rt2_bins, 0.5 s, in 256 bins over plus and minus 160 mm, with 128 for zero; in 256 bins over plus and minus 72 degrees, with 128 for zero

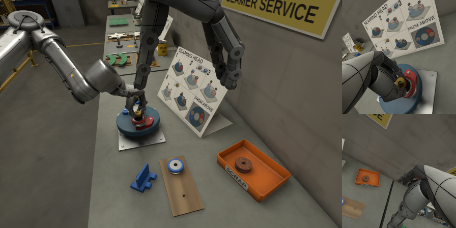R 601 116 1333, 0 0 -100, 100 0 0, 104, tips 9 -10 133, 25 112 135, 7 113 135, -11 113 131. L 473 491 1001, -1 0 -100, -59 -81 0, 21, tips 15 -32 134, 26 -69 135, 6 -69 135, -11 -44 66. Camera 566 -138 1457, 5 80 -60, 100 -8 -2

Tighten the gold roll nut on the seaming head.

0 129 128 128 128 128 128 0 128 128 128 128 128 128 128 128 128 128 128 128 128 127 128 128 128 37 241 128 128 128 128 128 128 128 128 128 128 127 124
